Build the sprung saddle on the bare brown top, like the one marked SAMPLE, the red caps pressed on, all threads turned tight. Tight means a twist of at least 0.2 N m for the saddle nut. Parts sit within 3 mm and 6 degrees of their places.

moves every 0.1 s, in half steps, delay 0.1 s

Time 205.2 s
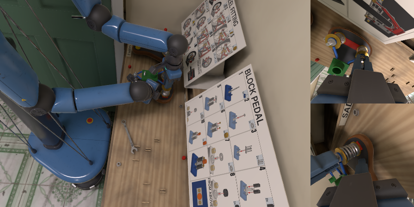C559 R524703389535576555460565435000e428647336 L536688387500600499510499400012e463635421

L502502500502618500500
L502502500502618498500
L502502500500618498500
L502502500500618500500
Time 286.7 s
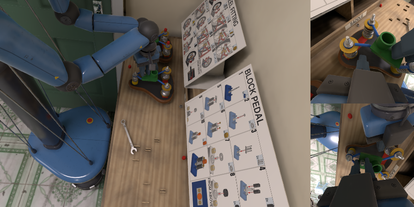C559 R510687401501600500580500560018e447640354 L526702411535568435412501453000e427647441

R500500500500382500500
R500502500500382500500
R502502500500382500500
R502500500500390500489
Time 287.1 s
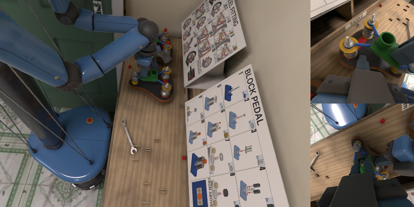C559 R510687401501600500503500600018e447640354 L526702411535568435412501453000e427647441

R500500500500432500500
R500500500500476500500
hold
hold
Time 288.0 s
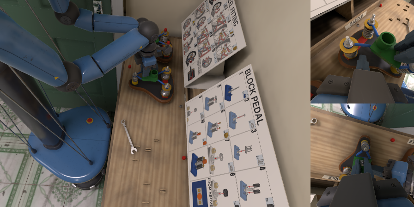C559 R510687401501600500476500597013e447640354 L526702411535568435412501453000e427647441

R502500500500616500500
R502500500500618500500
R502500500500618500500
R502500500500618500500
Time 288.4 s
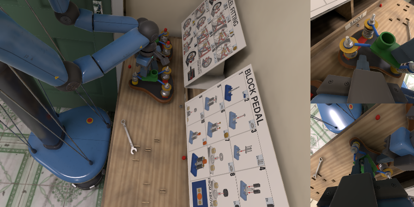C559 R510687401500600499560500580013e447640354 L526702411535568435412501453000e427647441

R502500500502618500500
R502500500502618500500
R502500500500618500500
R502500500500618500500
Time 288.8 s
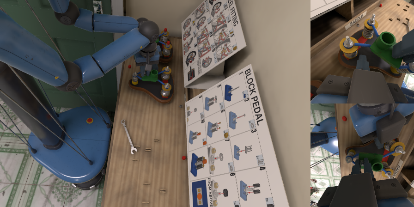C559 R510687401500600500600500504013e447640354 L526702411535568435412501453000e427647441

R502500500500618498500
R502500500500618498500
R502500500500618500500
R502500500500618500500
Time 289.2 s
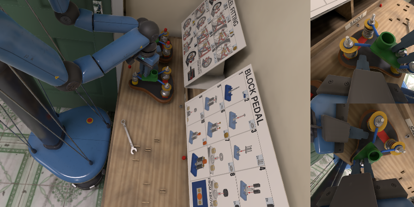C559 R511687401500600500566500425013e447640354 L526702411535568435412501453000e427647441

R502500500500618498500
R500500500500620498500
R500500500500618500500
R500500500500618500500
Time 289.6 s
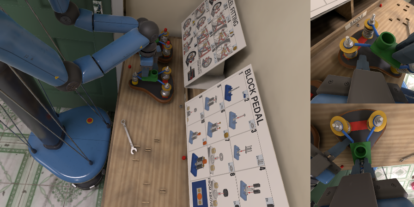C559 R511687401500600500482500402013e447640354 L526702411535568435412501453000e427647441

R502500500500618500500
R502500502500618500500
R502500502500618498500
R502500502502618498500
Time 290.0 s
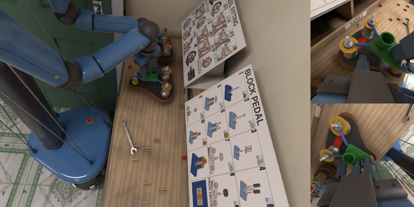C559 R510687401500600499412500452013e447640354 L526702411535568435412501453000e427647441

R502500500502618498500
R502500500500618500500
R502500502500618500500
R502500502500610498510
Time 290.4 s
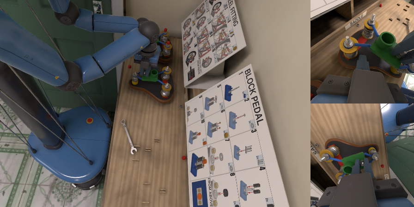C559 R510687401499600500408500538013e447640354 L526702411535568435412501453000e427647441

R502500502500568498504
R502500502500524498500
hold
R500500500500500500500
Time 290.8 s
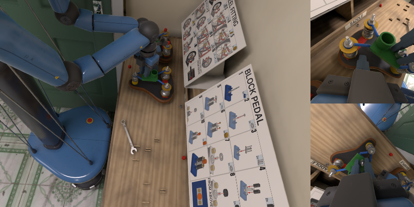C559 R511687401500600500423501564017e447640354 L526702411535568435412501453000e427647441

hold
hold
hold
hold
R502500500500452500500
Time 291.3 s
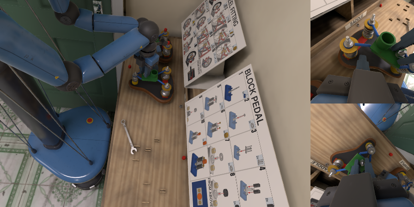C559 R510687401500600500423500564017e447640354 L526702411535568435412501453000e427647441

R502500502500402500500
R502500502500384500500
R500500500500382500500
R500500500500382500500
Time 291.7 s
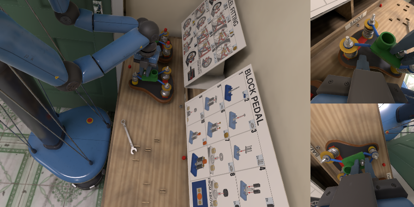C559 R511687401500600500400500501017e447640354 L526702411535568435412501453000e427647441

R502502500500384500500
R502502500500384500500
R502500500498384500500
R500500500498382500500
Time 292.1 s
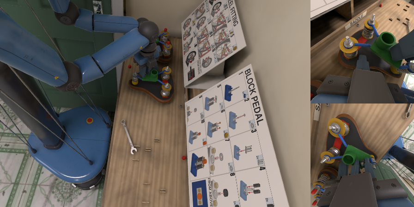C559 R511687401501600500436501423017e447640354 L526702411535568435412501453000e427647441

R500500500500382502500
R500500500500384502500
R502500500500384500500
R502500500500382500500
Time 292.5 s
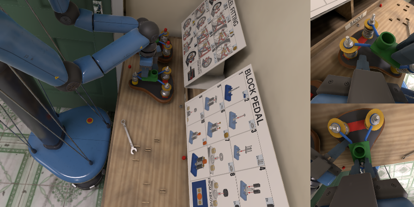C559 R510687401500600500519500402017e447640354 L526702411535568435412501453000e427647441

R500500500498382500500
R500500500498384500500
R500500500500384500500
R502500500500382500500
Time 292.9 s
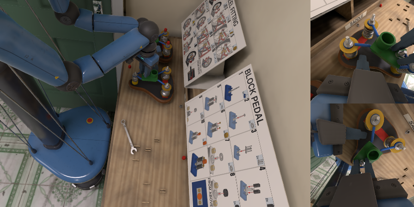C559 R510687401500600500588500452017e447640354 L526702411535568435412501453000e427647441

R502500500500382500500
R502500500500384500500
R500500500500384500500
R500500502498384500500
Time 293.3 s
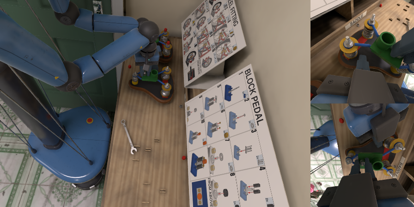C559 R511687401500600500593500538017e447640354 L526702411535568435412501453000e427647441

R500500502498382500500
R502500500500382500500
R502500500500382500500
R502500500500384500500
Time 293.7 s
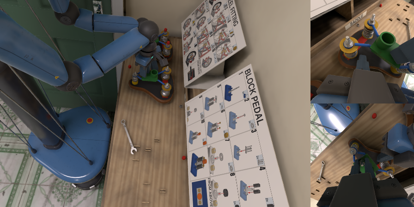C559 R511687401500600500529500596017e447640354 L526702411535568435412501453000e427647441

R500500500500392500482
R500502500500432500500
R500502500500476500500
R502500500
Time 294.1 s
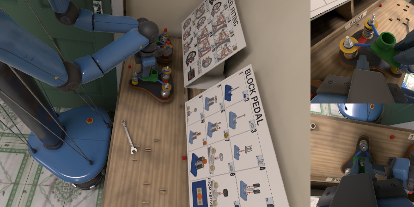C559 R510687401501600500467500594017e446640354 L526702411535568435412501453000e427647441

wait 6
R502498502
hold
hold
R502498502500544500500
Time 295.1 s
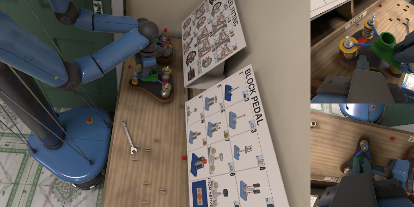C559 R510687401500600500467500594012e447640354 L526702411535568435412501453000e427647441

R502498502500590500500
R502498502500608500500
R502498502500610500500
R502498502500610500500
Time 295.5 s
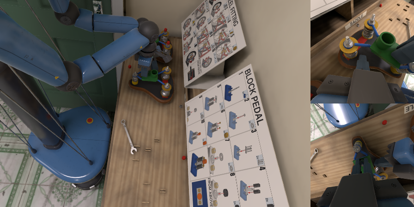C559 R510687401500600499539500592012e447640354 L526702411535568435412501453000e427647441

R502498502502610500500
R502498502502610498500
R502498502500610500500
R502498502500608500500
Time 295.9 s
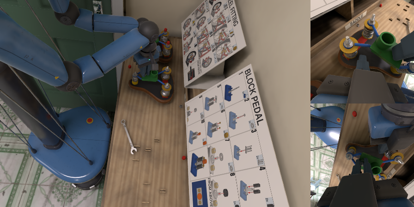C559 R510687401500600499594500534012e447640354 L526702411535568435412501453000e427647441

R502498502502608498500
R502498502502608498500
R502498502502608500500
R502498502500610500500
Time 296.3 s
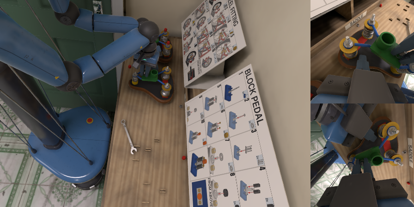C559 R511688401500600500589500454012e447640354 L526702411535568435412501453000e427647441

R502498502500602498500
R502498502500564498500
hold
hold
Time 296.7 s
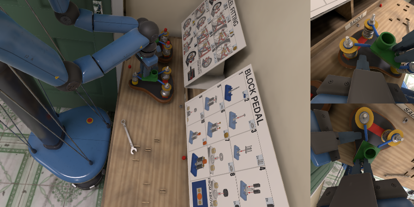C559 R511688401500600499558499418012e447640354 L526702411535568435412501453000e427647441

R502498502502502500500
hold
hold
R502498502500542500500
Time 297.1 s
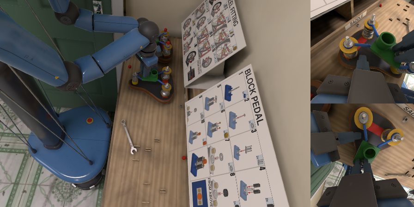C559 R511687401500600500557500418012e447640354 L526702411535568435412501453000e427647441

R502498502500584500500
R502498500500600500500
R500498500500596500500
R500498500500560500500
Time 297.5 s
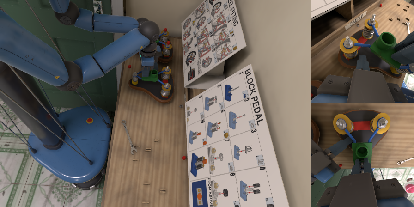C559 R511687401500600500495500400014e447640354 L526702411535568435412501453000e427647441

R500498500500522500500
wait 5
R498498500
hold
hold
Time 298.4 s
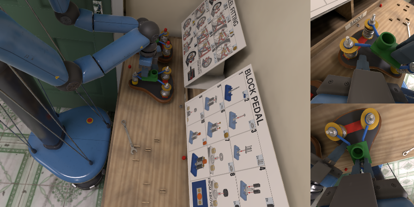C559 R511687401500600500486500401013e447640354 L526702411535568435412501453000e427647441

R498496500500500500510
R498496500500500500505
hold
hold
hold
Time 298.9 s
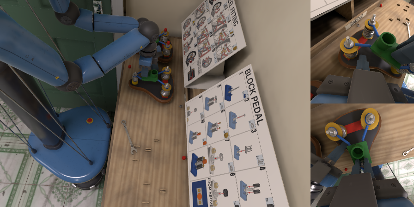C559 R511687401500600500486500401023e447640354 L526702411535568435412501453000e427647441

hold
hold
R502502500
hold
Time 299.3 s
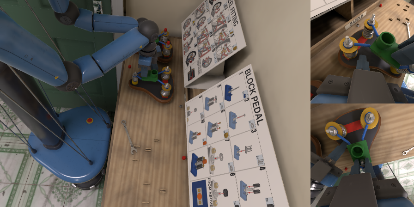C559 R510687401500600500486500401018e447640354 L526702411535568435412501453000e427647441

hold
hold
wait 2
R502502500
hold
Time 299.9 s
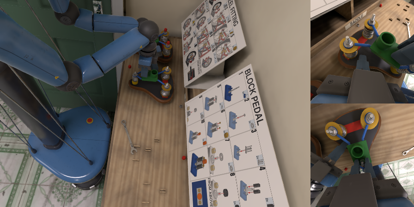C559 R510687401500600500486500401018e447640354 L526702411535568435412501453000e427647441

hold
hold
R504472498504502500500
R510448490508504498500
R535456461524510489500
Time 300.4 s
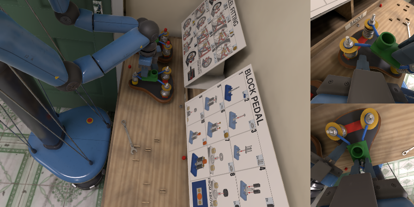C559 R511683400501600502485502401018e447640354 L526702411535568435412501453000e427647441

R560480430541516483517
R570496424553524478500
R572506432557532474500
R572516448555540472500
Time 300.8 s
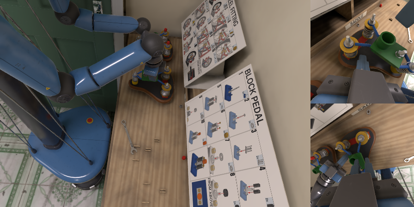C559 R523679387516593532474535410027e440645340 L526702411535568435412501453000e427647441

R573524460551546472500
R573534470545550473500
R573542474541552473500
R571548476535552475500
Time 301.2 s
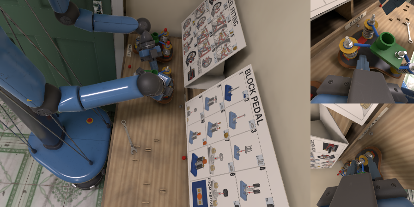C559 R539685378548571552459570442035e432647335 L526702411535568435412501453000e427647441

R569552476529550479500
R559548478521540483500
R546542485514528488500
R528528493506516494500
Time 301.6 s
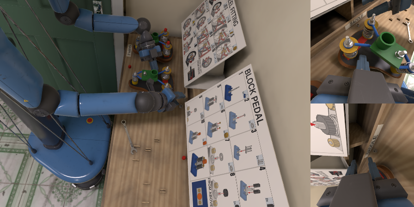C559 R553695373573552544456585473035e434646335 L526702411535568435412501453000e427647441

R514514500502508498500
hold
hold
hold
